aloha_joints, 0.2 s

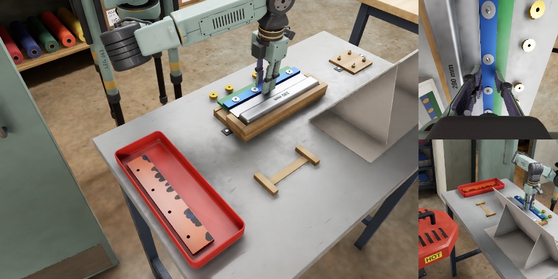R joints 27 111 -73 103 -65 100 -18, 619 225 55, 0 0 -100, -98 -18 0, 25. Torso joints 567. Base. Camera 1213 -238 603, -62 30 -73, 45 89 -1
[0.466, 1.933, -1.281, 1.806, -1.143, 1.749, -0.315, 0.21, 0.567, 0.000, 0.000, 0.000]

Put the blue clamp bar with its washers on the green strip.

[0.466, 1.932, -1.282, 1.808, -1.144, 1.747, -0.315, 0.30, 0.567, 0.000, 0.000, 0.000]
